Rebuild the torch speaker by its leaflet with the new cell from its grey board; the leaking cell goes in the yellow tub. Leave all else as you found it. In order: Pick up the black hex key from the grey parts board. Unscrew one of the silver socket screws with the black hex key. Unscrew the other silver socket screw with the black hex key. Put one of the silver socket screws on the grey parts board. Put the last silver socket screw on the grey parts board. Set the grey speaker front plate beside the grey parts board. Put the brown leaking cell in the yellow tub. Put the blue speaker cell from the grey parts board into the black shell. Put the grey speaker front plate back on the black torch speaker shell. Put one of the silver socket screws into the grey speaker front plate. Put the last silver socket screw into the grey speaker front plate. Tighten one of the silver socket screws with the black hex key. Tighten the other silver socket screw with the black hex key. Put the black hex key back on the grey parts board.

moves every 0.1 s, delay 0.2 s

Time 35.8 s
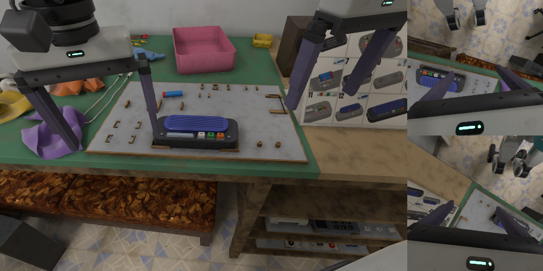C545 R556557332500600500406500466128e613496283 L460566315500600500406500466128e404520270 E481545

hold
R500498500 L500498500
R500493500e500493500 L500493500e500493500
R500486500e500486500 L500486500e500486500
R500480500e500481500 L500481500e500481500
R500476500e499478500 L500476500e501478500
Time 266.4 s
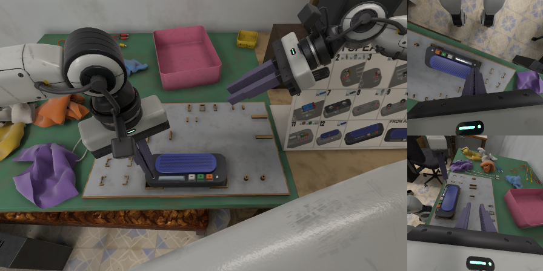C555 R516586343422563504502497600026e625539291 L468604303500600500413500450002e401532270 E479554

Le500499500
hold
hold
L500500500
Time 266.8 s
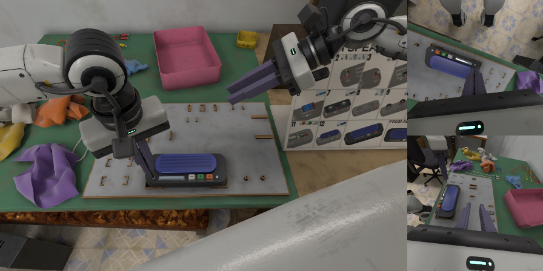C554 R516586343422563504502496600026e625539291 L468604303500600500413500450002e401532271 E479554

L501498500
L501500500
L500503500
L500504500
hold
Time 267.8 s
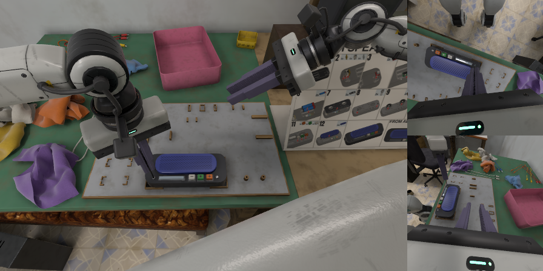C555 R516586343422563504502496600026e625539291 L468604303500600500413500450002e401532271 E479554

L500499500500516500500
L500500500500515500500
L501503500500514500500
L501506500500512500500
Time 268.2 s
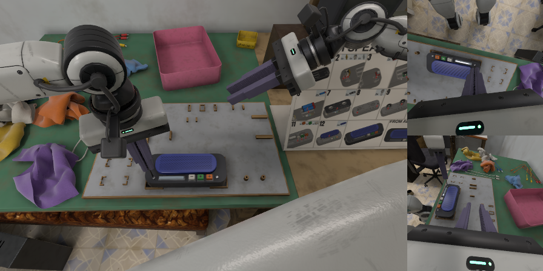C555 R516586343422563504502497600026e625539291 L468603303500600500406500465002e401532271 E479554

L500505500500508500500
hold
hold
L500499500
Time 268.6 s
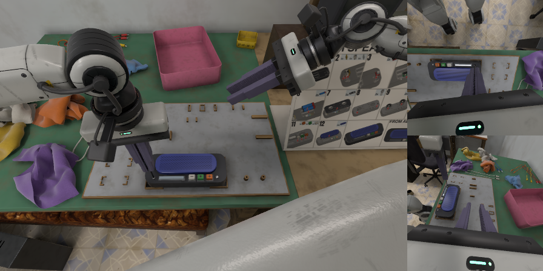C555 R516586343422563504502496600026e624539291 L469604303500600500402500482002e401533271 E479554

L500496500
L500495500
hold
hold
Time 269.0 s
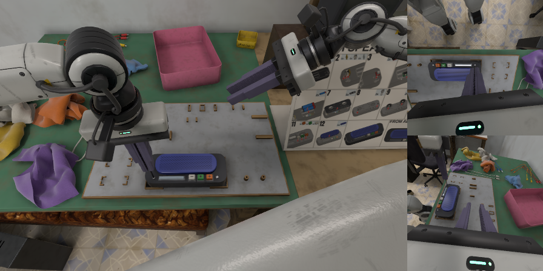C555 R516586343422563504502497600026e625539291 L469604303500600500401500483002e401532271 E479554

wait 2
L500501501
L500502502
L500504502
L501505500
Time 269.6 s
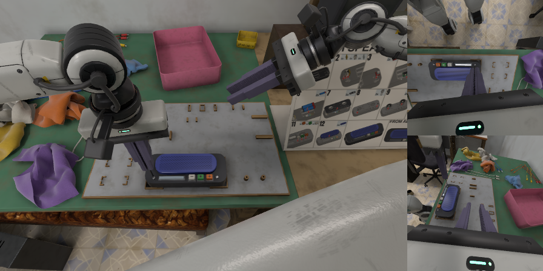C555 R516586343422563504502496600026e625539291 L469603303500600500402500482002e401532271 E479554

L500504500
L500502500
hold
hold
L500500498
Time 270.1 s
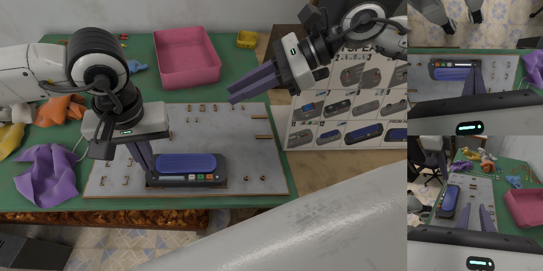C555 R516586343422563504502496600026e625539291 L469604304500600500402500483002e401533271 E479554

L499498497
L499500498
L500504500
hold
hold
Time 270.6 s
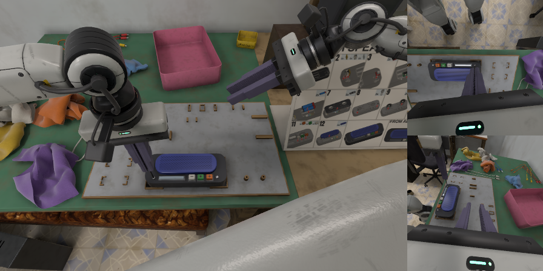C555 R516586343422563504502497600026e625539291 L469604303500600500402500483002e401533271 E479554

L500503500
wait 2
L500500500
L499497501500501500500
L500497501500508500500
L500498500500514500500
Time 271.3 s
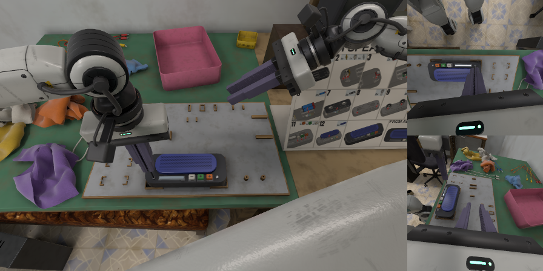C555 R516586343422563504502496600026e625539291 L469604303500600500402500483002e401533271 E479554

L501499500500516500500
L500500500500515500500
L500503500500514500500
L500506500500512500500
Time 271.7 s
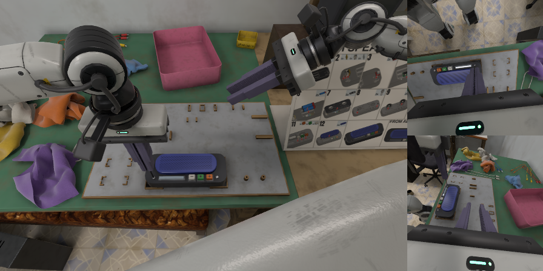C555 R516586343422563504502496600026e625539291 L469604303500600500400500500002e401532271 E479554

L500505500500508500500
hold
hold
L500501500500504500500
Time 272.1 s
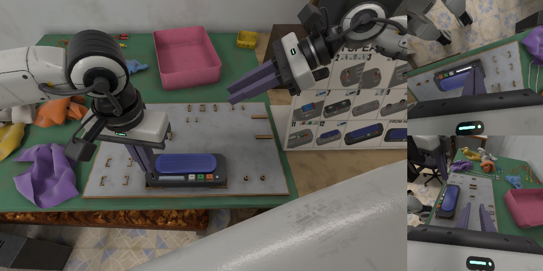C555 R516586343422563504502496600026e625539291 L469605303500600500401500517002e401533271 E479554

L500501500500509500500
L500501500500510500500
L500501500501508500500
hold
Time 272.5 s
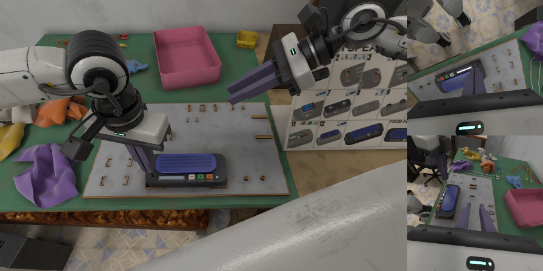C555 R516586343422563504502496600026e625539291 L469605303500600500403500524002e401534271 E479554

L500501500500501500500
hold
hold
L500501500500511500500
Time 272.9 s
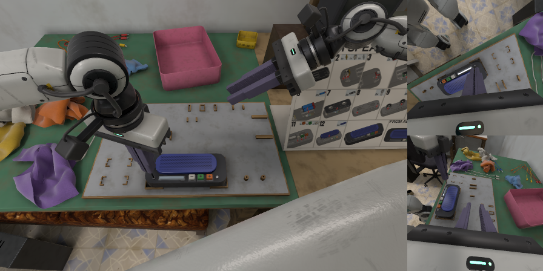C555 R516586343422563504502496600026e625539291 L469605303500600500405500531002e401534271 E479554

L500501500500521500500
L500501500500516500500
hold
hold
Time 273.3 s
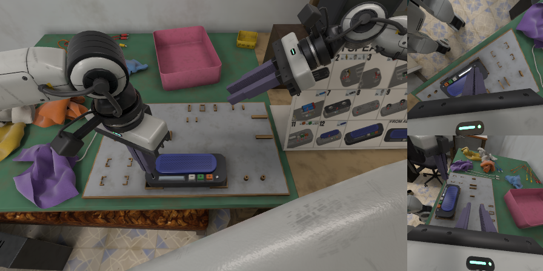C555 R516586343422563504502496600026e625539291 L469605303500600500411500546002e401534271 E479554

L500501500500512500500
L501501500500521500500
L501501500500516500500
hold
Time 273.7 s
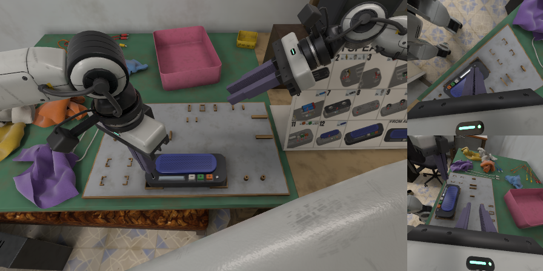C555 R516586343422563504502496600026e625539291 L469605303500600500417500556002e401534271 E479554

L500501500
hold
L500501500500502500500
L500501500500512500500
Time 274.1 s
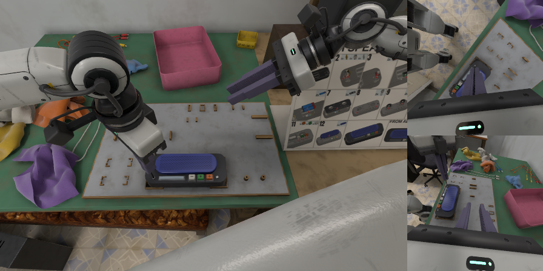C555 R516586343422563504502496600026e625539291 L469605303500600500426500567002e401534271 E479554

L500501500500520500500
L500501500500515500500
hold
hold
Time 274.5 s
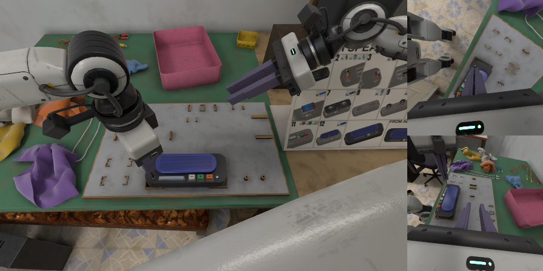C555 R516586343422563504502496600026e625539291 L469605303500600500439500580002e401534271 E479554

L500501500500489500500e500497500
L500501500500478500500
L500499500500478500500
L500497500500484500500
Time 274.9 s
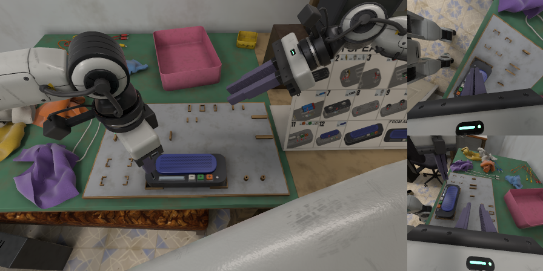C555 R516586343422563504502496600026e625539291 L469605303500600500433500574002e401534271 E479554

L500496500500491500500
L500496500500494500500
L500498501500481500500
L500500501500464500500
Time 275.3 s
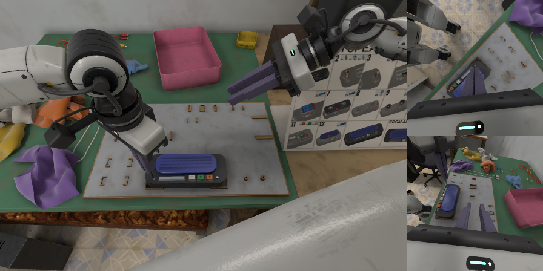C555 R516587343422563504502497600026e625539291 L469604303500600500419500558002e401533271 E479554

L499500500500455500500
L499500500500454500500e499497499
L499500500500454500500
L500501500500457500500
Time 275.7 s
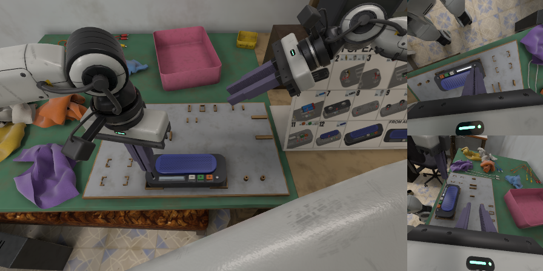C555 R516586343422563504502496600026e625539291 L469604303500600500400500508002e401533271 E479554

L500503500500473500500
L500506500
hold
L499502500
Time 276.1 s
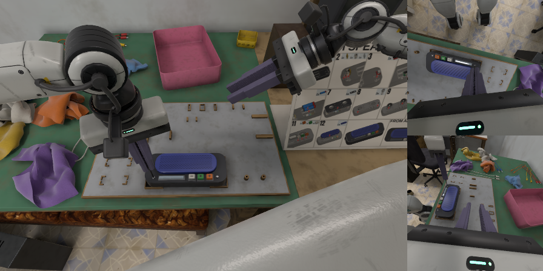C555 R516585343422563504502496600026e625539291 L469604303500600500408500460002e401531271 E479554

hold
hold
L500501500500517500500
L500501500500534500500
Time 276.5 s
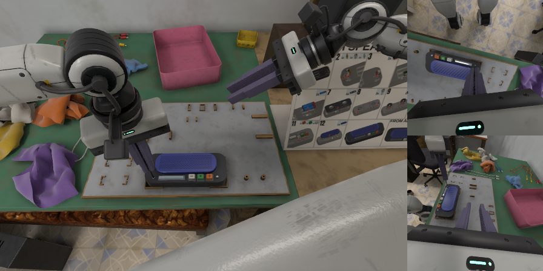C555 R516585343422563504502496600026e625539291 L468604303500600500408500460002e401532271 E479554

L500501500500536500500
L500501500500529500500
L500501500500517500500
hold
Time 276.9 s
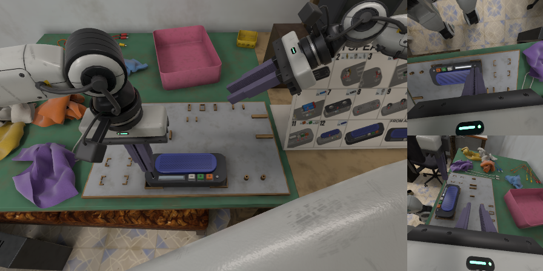C555 R516585343422563504502496600026e625539291 L469604303500600500400500501002e401532271 E479554

L500501500500502500500
hold
hold
L500501500500512500500
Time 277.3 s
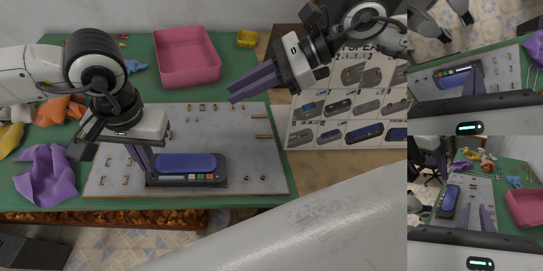C555 R516585343422563504502496600026e625539291 L469604303500600500401500511002e401533271 E479554

L500501500500522500500
L500501500500516500500
hold
L500501500500502500500
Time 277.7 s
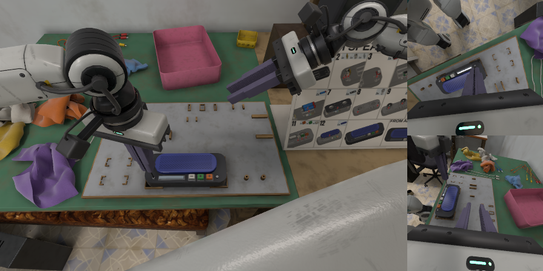C555 R516585343422563504502496600026e625539291 L469604303500600500404500529002e401533271 E479554

hold
hold
L500501500501512500500
L501501500501522500500
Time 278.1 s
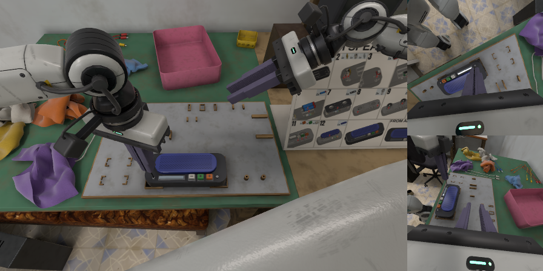C555 R516585343422563504502496600026e625539291 L469604303500600500405501531002e401533271 E479554

L501501500500517500500
L500501500500507500500
hold
hold
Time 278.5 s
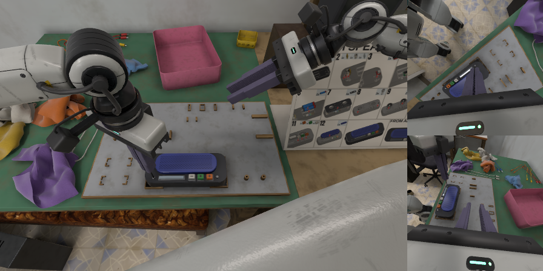C555 R516585343422563504502496600026e625539291 L469604303500600500413500549002e401533271 E479554

L500501500500513500500e502498501
L501501500500522500500
L501501500500517500500
hold
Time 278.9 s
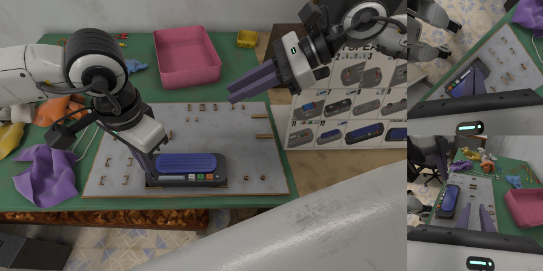C555 R516585343422563504502496600026e625539291 L469604303500600500419500559002e401533271 E479554

hold
L500501500501513500500
L501501500501523500500
L501501500500517500500
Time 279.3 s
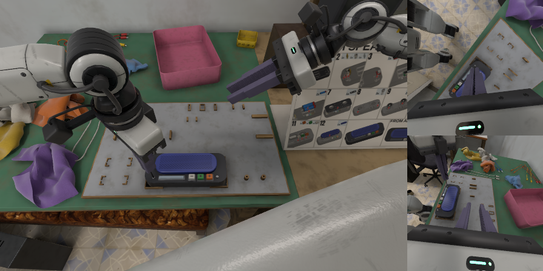C555 R516585343422563504502496600026e625539291 L469604303500600500427500568002e401533271 E479554

L501501500500507500500
hold
hold
L500501500501490500500
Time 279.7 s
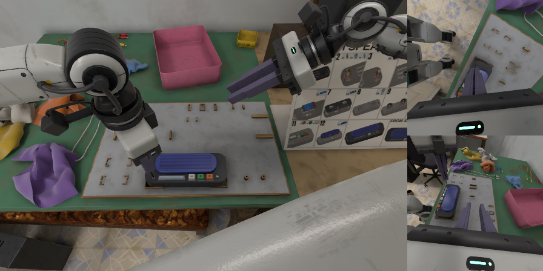C555 R516585343422563504502496600026e625539291 L469604303500600499440501580003e401533271 E479554

L500501500501479500500
L500499500500479500500
L500497501500484500500
L500496501500491500500
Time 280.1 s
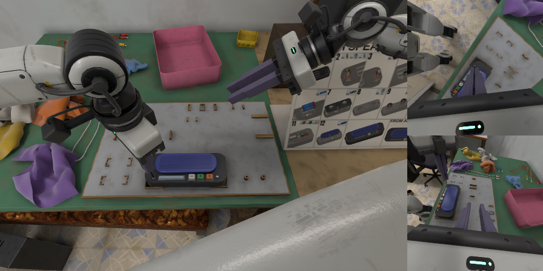C555 R516585343422563504502496600026e625539291 L469604303500600500427500568002e401533271 E479554

L500496500500494500500
L500498500500480500500
L500499500500463500500e500497500
L500500501500455500500
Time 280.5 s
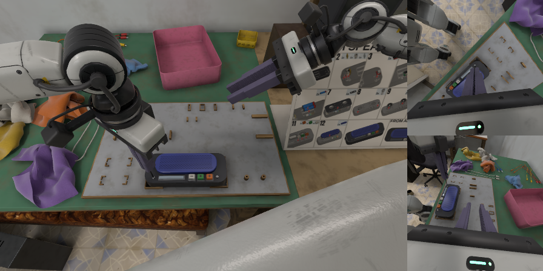C555 R516585343422563504502496600026e625539291 L469603303500600500416500555002e401532271 E479554

L500500501500454500500
L499501500500454500500
L499501499500457499500e500496499
L499503499500473499500
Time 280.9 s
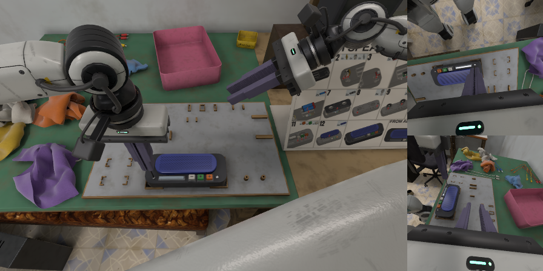C555 R516586343422563504502497600026e625539291 L469603303500600500400500491002e401532271 E479554

L499505500
L500504500
hold
hold
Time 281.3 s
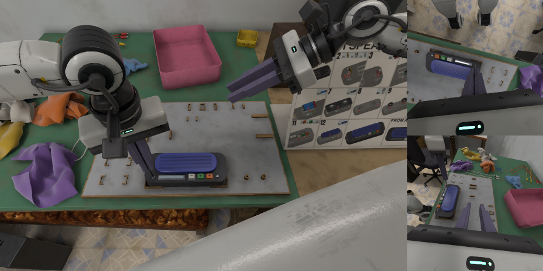C555 R516585343422563504502496600026e625539291 L468604303500600500408500460002e401530270 E479554

L500501501500517500500
L501501501500534500500
L501501500500536501500
L501501500500530500500
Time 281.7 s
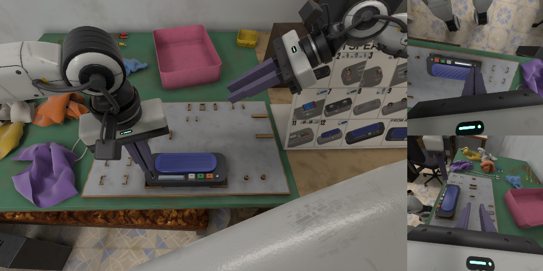C555 R516585343422563504502496600026e625539291 L468604303501600500403500476002e401531270 E479554

L500501500500518500500
hold
L500501500500503501500
hold
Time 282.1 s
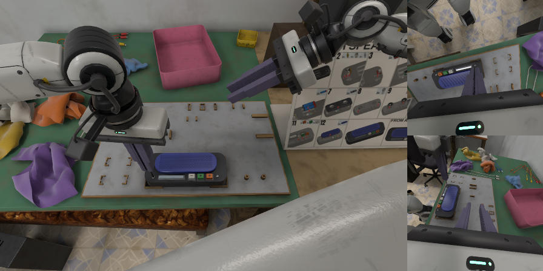C555 R516585343422563504502496600026e625539291 L469604303501600500400501509003e401531271 E479554

L500501500500500500500
L500501500500488500500
L499501500500477500500
L500499500500477500500
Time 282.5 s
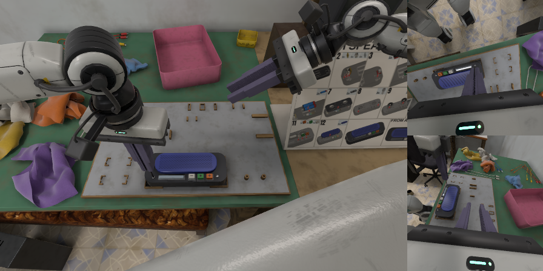C555 R516585343422563504502496600026e625539291 L469604303500600500400500507003e401531271 E479554

L500497500500483500500
L500496500500491500500
L500495500500495500500
L501491500500489500500
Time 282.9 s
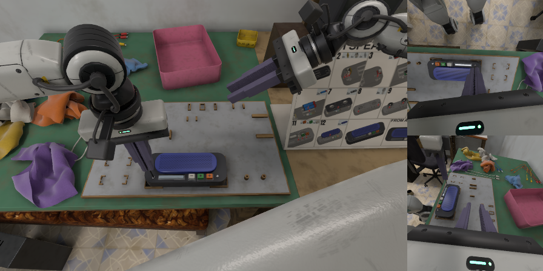C555 R516585343422563504502497600026e625539291 L469603303500600500403500478002e401531271 E479554

L502488500500479500500
L507487500500465500500
L512489500500453500500
L516493500500448500500e512491507
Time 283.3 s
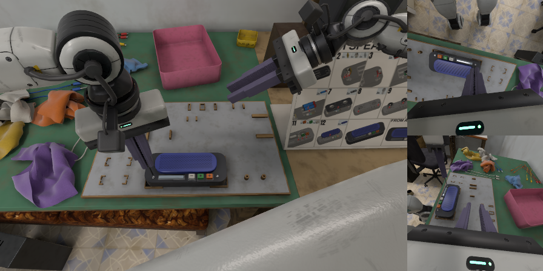C555 R516585343422563504502496600026e625539291 L469599303500600500411500455002e401529271 E479554

L517497500500447500500e515490508
L518499501500447500500
L518500500500447499500
L518500500500447499500
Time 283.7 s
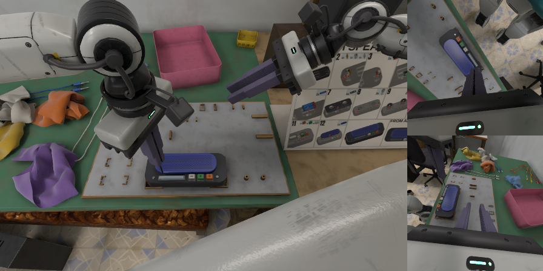C555 R516585343422563504502496600026e625539291 L476597303499600500468500405002e407525274 E479554

L518500500500446500500
L518500500501446500500
L518500500501447500500
L518500500500447499500
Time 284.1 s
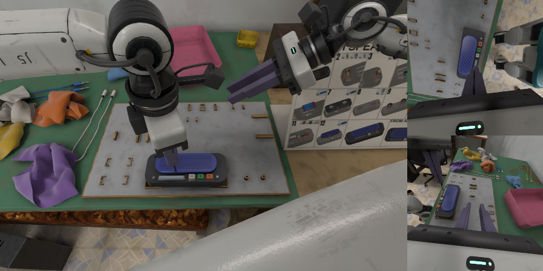C555 R516585343422563504502497600026e625539291 L484597303500600499546500411002e413524277 E479554

L518500500500446499500
L518500500500446500500e518490504
L518500500500447500500
L518500500500447500500
